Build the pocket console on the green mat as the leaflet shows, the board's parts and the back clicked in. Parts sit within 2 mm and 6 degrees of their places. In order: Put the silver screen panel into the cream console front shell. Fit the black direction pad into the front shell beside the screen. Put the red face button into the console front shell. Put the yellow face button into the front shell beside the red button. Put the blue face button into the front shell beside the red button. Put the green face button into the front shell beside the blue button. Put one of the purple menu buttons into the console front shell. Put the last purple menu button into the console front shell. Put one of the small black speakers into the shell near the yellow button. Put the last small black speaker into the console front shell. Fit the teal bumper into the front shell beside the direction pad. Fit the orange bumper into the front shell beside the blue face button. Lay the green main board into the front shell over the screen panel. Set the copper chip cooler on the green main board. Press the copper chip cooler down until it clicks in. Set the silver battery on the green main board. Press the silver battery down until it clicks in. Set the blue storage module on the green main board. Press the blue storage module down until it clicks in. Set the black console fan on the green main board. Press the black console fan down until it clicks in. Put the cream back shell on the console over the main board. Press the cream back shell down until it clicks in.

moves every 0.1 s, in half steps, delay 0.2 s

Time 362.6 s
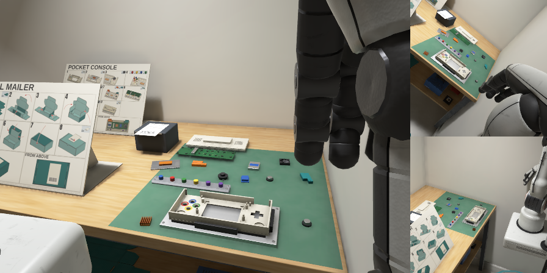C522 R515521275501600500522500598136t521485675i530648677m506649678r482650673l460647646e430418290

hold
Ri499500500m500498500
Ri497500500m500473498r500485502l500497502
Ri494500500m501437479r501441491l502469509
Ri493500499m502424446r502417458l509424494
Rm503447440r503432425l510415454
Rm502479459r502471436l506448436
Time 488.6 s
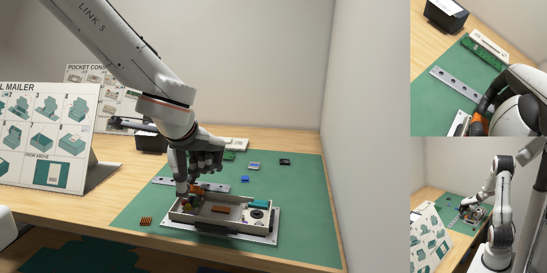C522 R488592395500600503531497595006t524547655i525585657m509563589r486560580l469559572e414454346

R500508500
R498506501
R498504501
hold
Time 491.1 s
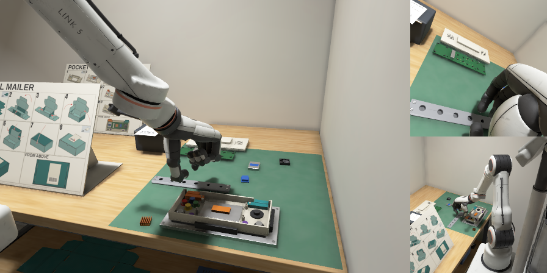C522 R488589412506599509564490576009t524545655i525589657m509562605r486557594l470555584e405450352

R497500525501516497500
R499498524501516497500
R499498524501516497500
R498498522501514497500
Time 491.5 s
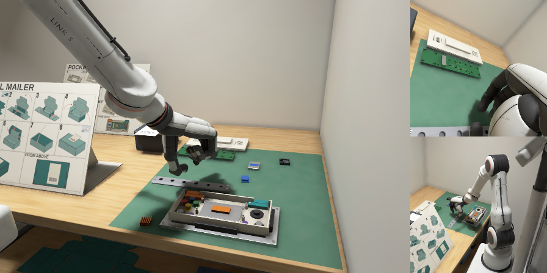C522 R488589418508599509574488566009t524545655i525589657m509562605r486557594l470555584e403450355

R499498520501514497500
R499498520501514497500
R499498520501512497500
R499498520499512498500
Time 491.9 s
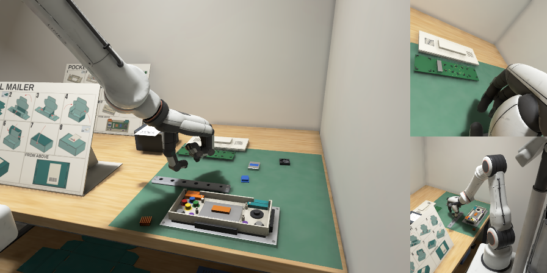C522 R488589423510599509581486558009t524545655i525589657m509562605r486557594l470555584e403451358

R499500520500514500500
R499500524500516500500
R501498523499516498500
R500498522499514498500
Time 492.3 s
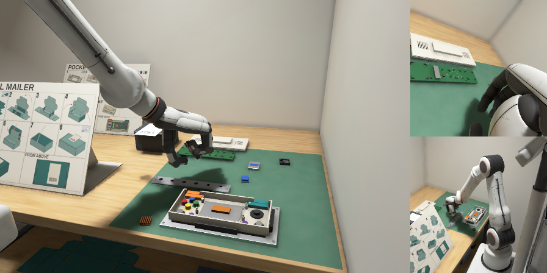C522 R488589428512599508586486549009t524545655i525589657m509562605r486557594l470555584e402451361

R498498522500514500500
R498498529500518500500
R500498532500522500500
R500498537498524501500
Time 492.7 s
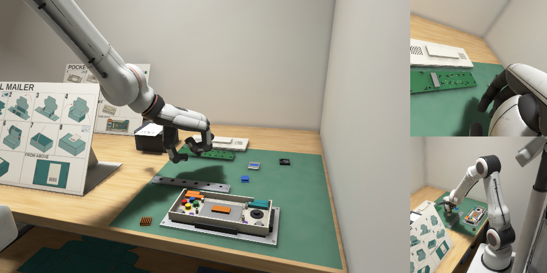C522 R488589433512599507591486539009t524545655i525589657m509562605r486557594l470555584e402453365

R502500542498526501500
R502498549499530503500
R500498554500534504500
R499498556500536504500
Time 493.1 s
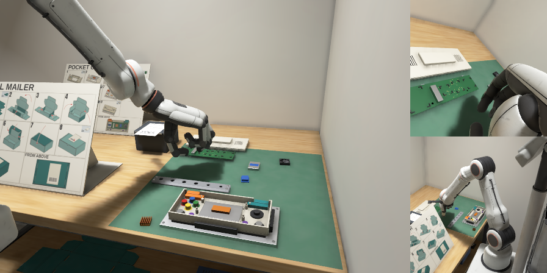C522 R488589441513599504597487522009t524545655i525589657m509562605r486557594l470555584e402456372

R501500556500536506500
R501500558500536506500
R501500556501536508500
R500504554501536508500
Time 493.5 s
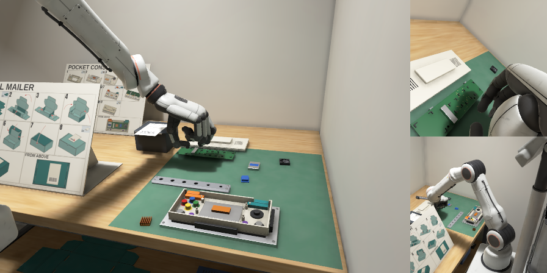C522 R488589455508600501599492492009t524545655i525589657m509562605r486557594l470555584e405465387

R501506540500528506500
R500504517
R501498502
R499496498502500499500
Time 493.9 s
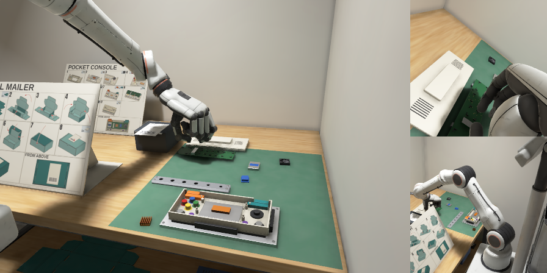C522 R488590465503600499595497470009t524545655i525589657m509562605r486557594l470555584e407474395

hold
R499498498
hold
hold
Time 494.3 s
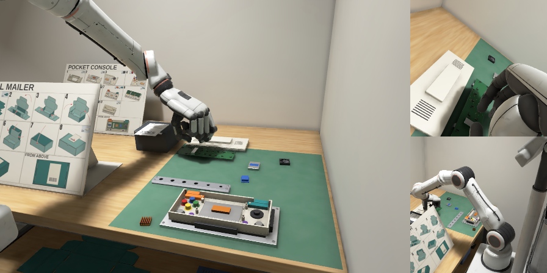C522 R488590465503600500595497469009t524545655i525589657m509562605r486557594l470555584e407474395

R501496497
hold
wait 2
R497518497
R497536497
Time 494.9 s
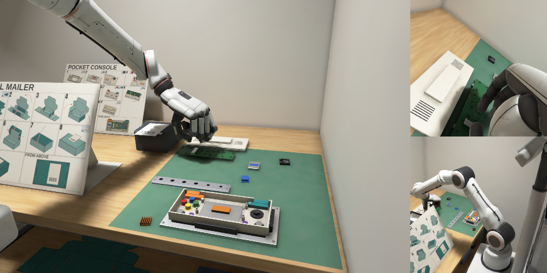C522 R488590465503600500595497469009t524545655i525589657m509562605r486557594l470555584e407474395

R497534497
R499520498
R499506498
hold
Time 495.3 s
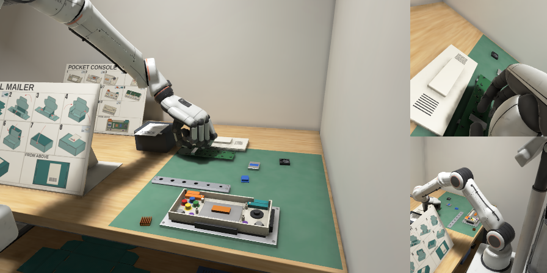C522 R488597465503600500595497469009t524545655i525589657m509562605r486557594l470555584e408476397

hold
R497500499t500505500i500495500
R497500499501500502500
Ri500495500
Rt500503500i501495500
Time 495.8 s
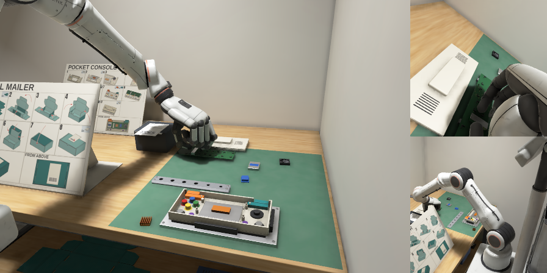C522 R488597465503600500595497469006t524547655i525586657m509562605r486557594l470555584e408477397

Ri501495500
Rt500503500i501494500
Rt500504500i500494500
Rt500504500i500494500
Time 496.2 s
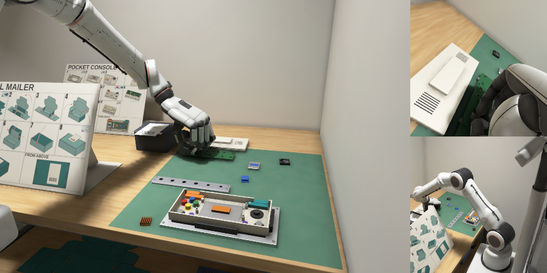C522 R488597465502600500595498469000t524551655i526581657m509562605r486557594l470555584e408477397

Rt501502498i501497498
R499500498t501506496i501493495m500500497r500501496l500501497
Rt502511494i502490493m500499495r500500496l501500496
R499496498t502512494i502489493m500500495r500500496l501501496
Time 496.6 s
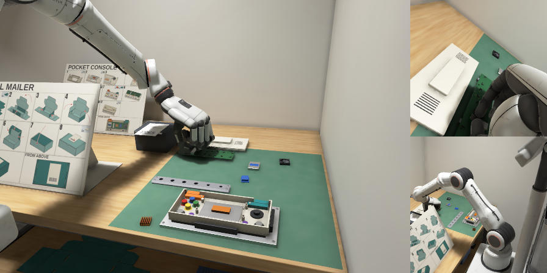C522 R488597465502600500595498469000t524552656i526578658m509562605r486557594l470555584e408476397

R499482498t502513494i503488493m500500495r500500496l501501496
R500468496m500500496r500500496
R503458475i502488493m500500496r500501496l500501497
R503460449m500500496r499501496l500501497
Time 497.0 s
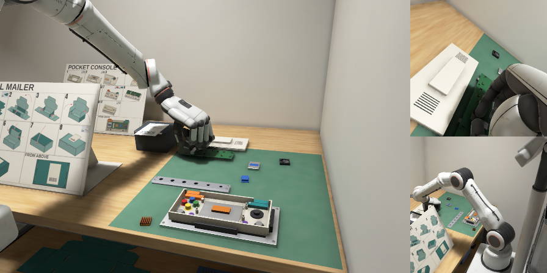C522 R488595465502600500595498469000t524552655i527578658m509562598r486557588l470557579e408475395

R507472420m500500496r499501496l500501497
R508488402m500500496r499501496l500501497
R509496393
R510496395m500501497r500502498l500501498
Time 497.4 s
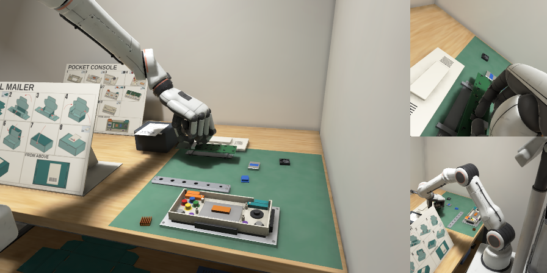C522 R489588451502600500595498469000t523552655i526579658m509562593r486558583l470558575e406465385

R509496393
R509496393
R510496390497500499500m500501499r499502499
R509496393
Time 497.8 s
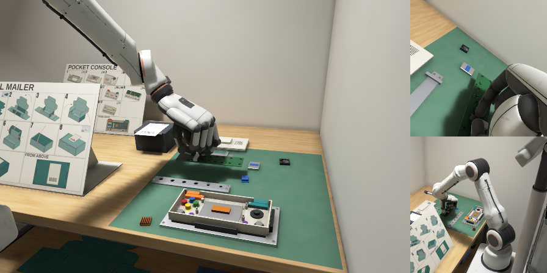C522 R492588428502600501595498470000t523552655i526579658m509563589r486560580l469559573e405457373

R508496396
R510496395500500500500
R511496392
R509498398
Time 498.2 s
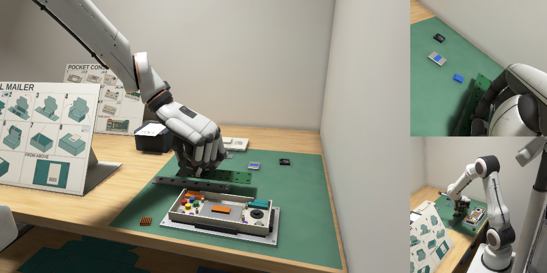C522 R494588405502600501595498470000t523552655i526579658m509564589r485561580l469559572e402452361

R505504416
R505512436
R502512467
R500508489
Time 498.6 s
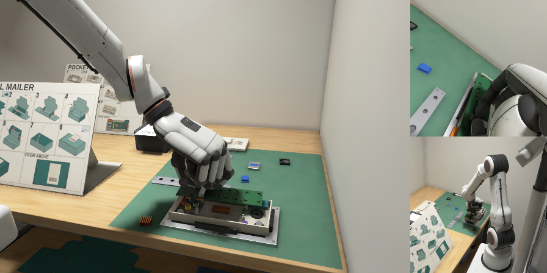C522 R496589384502600501596498470000t523552655i526579658m509564589r485561580l469559572e401449354

hold
R499500503497500499500
hold
hold
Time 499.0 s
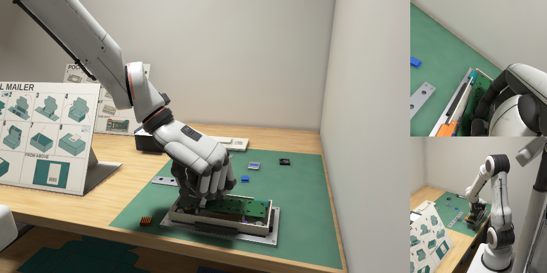C522 R497590382503600500595498470000t523552655i526579658m509564589r485561580l469559572e402450354

hold
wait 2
R498500501
hold
hold
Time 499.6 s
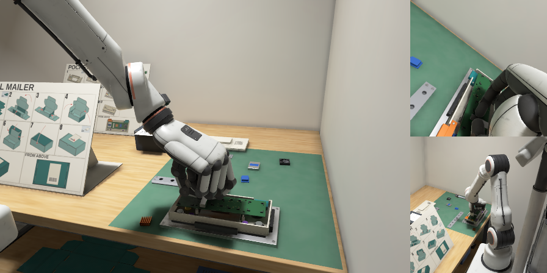C522 R497590382503600500595497470000t523552655i526579658m509564589r485561580l469559572e402450354

hold
R500498500501506497500
R500498500502512495500
R498502501502510495500
R497506499
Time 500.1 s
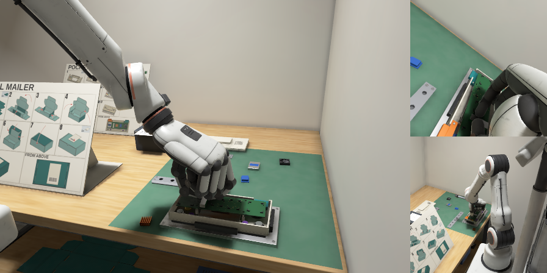C522 R497590382503600500595497469000t523552655i526579658m509564589r485561580l469559572e402450354

R498506501
R500504500
R500502500
R499502498
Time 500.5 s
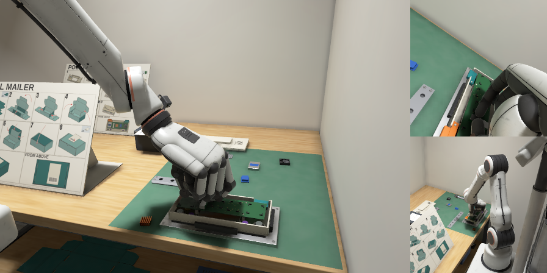C522 R497592382506600501593495464000t523552655i526579658m509564589r485561580l469559572e403450355

hold
R498500501
hold
hold
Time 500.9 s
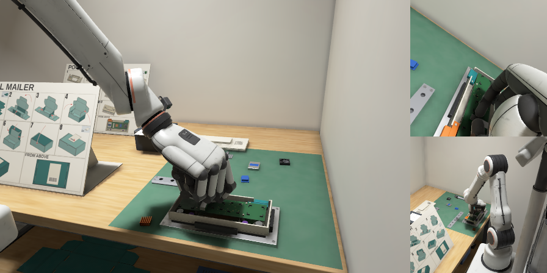C522 R497592382506600501593495464000t523552655i526579658m509564589r485561580l469559572e404451356

Rt502509496i502490494
Rt501503499i501497498
Rt500499500i500501500
Rt500498500i500502500
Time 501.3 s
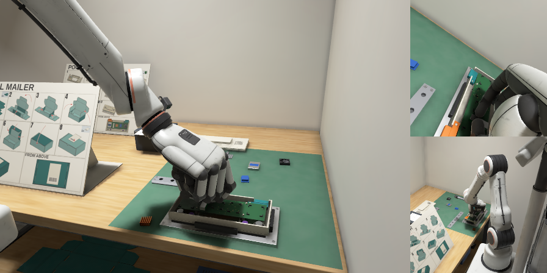C522 R497592382506600501593495464000t523552655i526579658m509564589r485561580l469559572e404451356

Rt500497500
Rt500495500i499507500m500499505r500498503l501498503
R497498499t501493500i499509499m500499508r501496505l501497504
Rt501496500i499507499m500499508r501496506l501497508
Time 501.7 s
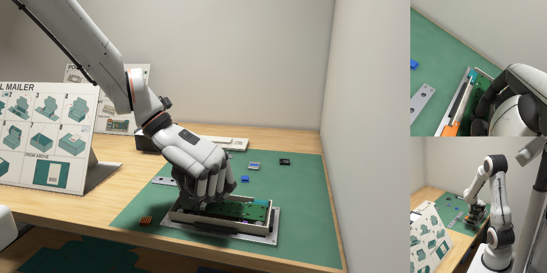C522 R497592382506600501593495464002t524549655i526581658m509564589r485561580l469559572e404451356

Rm499500509r500499508l500499505
Rm499500508r500500506l501500503
R500496500m500500503r500501505l501500502
R500484500m500500503r500500503l501500502
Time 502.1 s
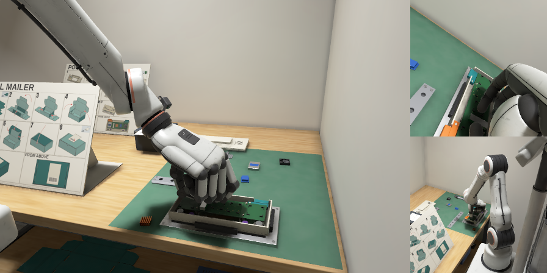C522 R497592382506600501593495464010t524544655i525589657m509562600r486557589l469556580e404451356

R497472499500498500500r500500503l500500502
R490472497499484498500l500500503
R484482498499472496500m500500501
R480490497498466494500m500500501
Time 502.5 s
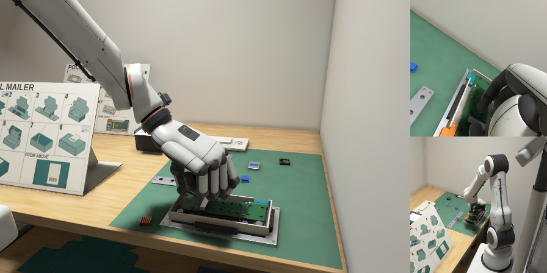C522 R497589382506600501594495465010t524544655i525589657m509562604r486557593l470556582e401450354

R477496496500466494500
R476500494500468494500
R476500494500470496500
R480500497501474497500
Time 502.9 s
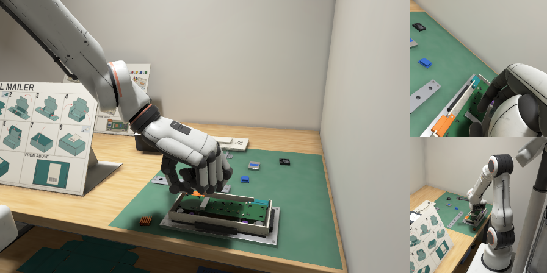C522 R493587381510599501599490492010t525544655i525589657m509562605r486557594l469556584e394446349

R483500496501476497500
R484500498501478497500
R486500497501480497500
R484500498501478497500
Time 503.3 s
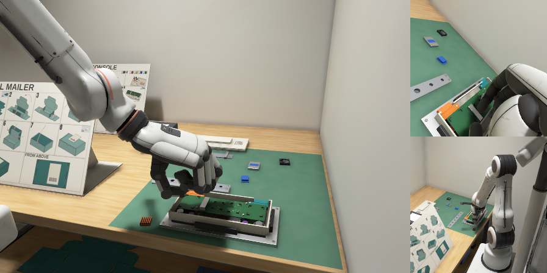C522 R489587381512599502599488510010t525544655i525589657m509562605r486557594l469556584e392445346

R486500497501478497500
R486500497502478499500
R484500498502478499500
R482500498502478499500
